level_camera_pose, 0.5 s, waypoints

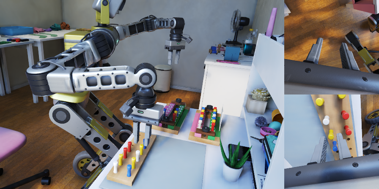R 19 378 609, 0 100 1, -93 0 36, 23. L 190 266 1260, 0 100 0, -81 0 -58, 39. Base. Camera 448, 2 35 94, 100 -5 0
R505595402500600501407500536023 L548566565500600500419500442039 B500500500

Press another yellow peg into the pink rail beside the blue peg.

R505600402500600500407500536023 L548567565
